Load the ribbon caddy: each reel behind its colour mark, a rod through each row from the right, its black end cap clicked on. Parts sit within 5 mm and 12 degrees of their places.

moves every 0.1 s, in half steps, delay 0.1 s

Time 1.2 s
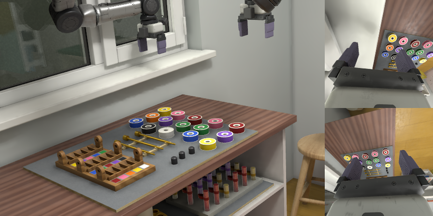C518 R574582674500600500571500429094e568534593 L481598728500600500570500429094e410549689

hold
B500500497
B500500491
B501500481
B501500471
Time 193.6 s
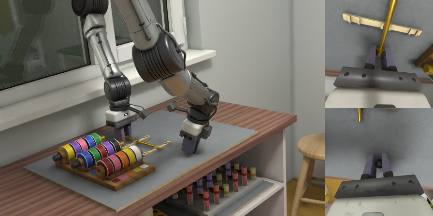C518 R506653603471594518550500586018e490562535 L452655643500600500430500429018e433540683

R499464497 L503470499500502500500
R488440492501496494500 L510456498500508500500
R475428483505494487500 L520450492500516500500
R459440470509490478500 L532466490500524500500
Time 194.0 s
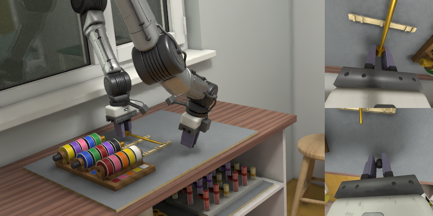C518 R505645603472594518549498587018e490562528 L453649642500600500428500431018e432537687

R449460463513488471500 L540484487500530500500
R443474462515486467500 L543496486500534500500
R442478464515486467500 L540500487500534500500
R440480463515486467500 L542502488498534499500
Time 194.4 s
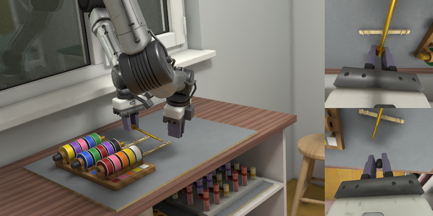C518 R495635596490597524540482590018e482562510 L460644640499600500415500447018e439539692

R443480462513486466500 L541500490498532499500
R443482462513486466500 L539500489498532499500
R444482465515486467500 L538500488500534500500
R442484464515486467500 L539502489500534500500
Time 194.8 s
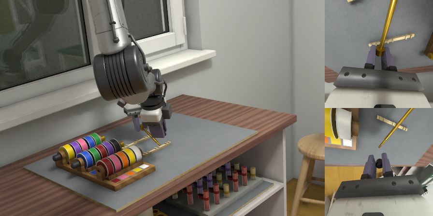C518 R485631588508594532526467591018e469560495 L468644638500600500406500467018e448543694

R443486462513488466500 L539502489500532500500
R443488462513488466500 L539500489500532500500
R444490460513486466500 L538500488498534499500
R444492460514486464500 L539500489498532499500
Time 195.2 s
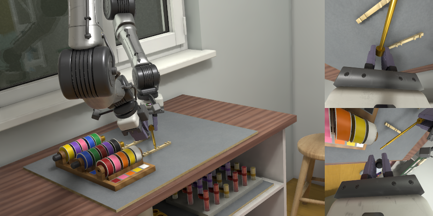C518 R471628579529585545505452588018e454555484 L477645635500600500400500494018e458547695

R443496462516486465500 L538500488500532500500
R443498462515486467500e428466479 L536500487500532500500
R445500463512488468500e454472481 L537500490500532500500
R445502463510488467500e486484484 L539500491499530502500
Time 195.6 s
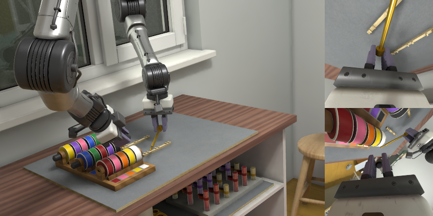C518 R459627570543571557483445582018e437547477 L485645633500600500402500519018e468550696

R445502463513486466500e505492487 L539500489499532502500
R444504460515486467500e510498494 L540500487500532500500
R441506461515486467500e510506503 L540500487500532500500
R439510465515486467500 L539502489500532500500
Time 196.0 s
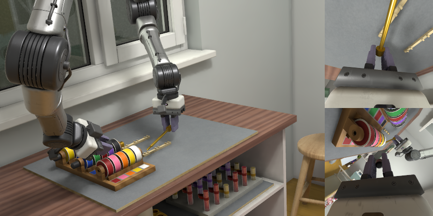C518 R446627562552554567462444574018e436545474 L494645630500600500409500542018e477552695

R441518465513486466500 L541500490498532499500
R453540474512488472500 L536500487498530499500
R470564489508490480500 L531500489500526500500
R490568502504494488500 L522502489499520502500
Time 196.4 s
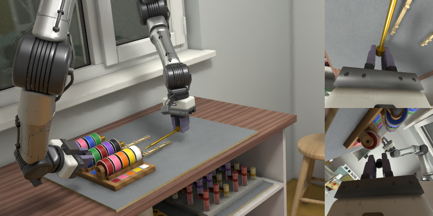C518 R434632554555534576443448564018e436549480 L502645628501600500421501562018e486553694

R500558509 L510504485499514502500
R504542506 L499504484500508500500
R503526504 L494504486
R503512504 L495502493
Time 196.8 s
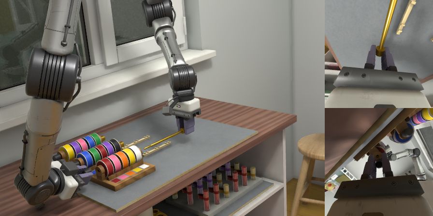C518 R433644555554529579438450561018e436557495 L505646625500600500429500570018e490555692

L496500498
hold
hold
L492500494
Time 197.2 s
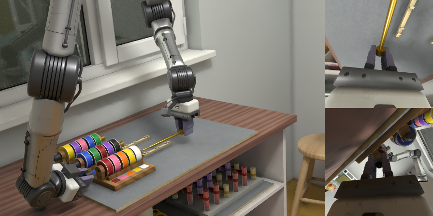C518 R434646555554530578439450561018e436558497 L504646624500600500429500571018e490555691

L485500486
L480498481
L481498479
L480500478
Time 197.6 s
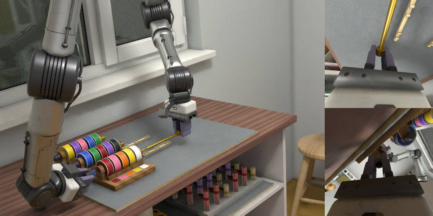C518 R434646555554530578439450562018e436558497 L502646622500600500429500570018e488556689

L476500477
L468500470
L462500465
L457500460
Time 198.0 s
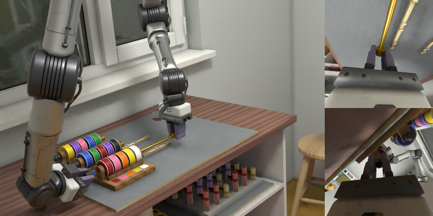C518 R434646555554530578439450562018e436558497 L498646617500600500429500570018e485558686

L458498458
L458498458
L458498458
L457500460
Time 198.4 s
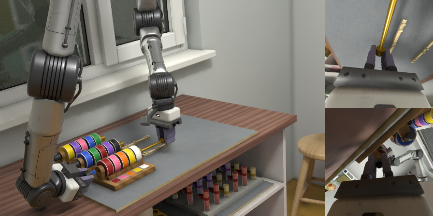C518 R434646555554530578439450562018e436558497 L488646608500600500429500570018e480561679

L459500461
L465500467
L472498472
R504502505 L476498477
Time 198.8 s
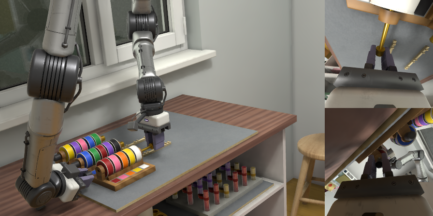C518 R434646555554530578439450562018e436558497 L479646599500600500429500570018e475563672

R511502510 L478500477
R514500512 L477500479
R512500511 L480498478
R511500510 L482498482
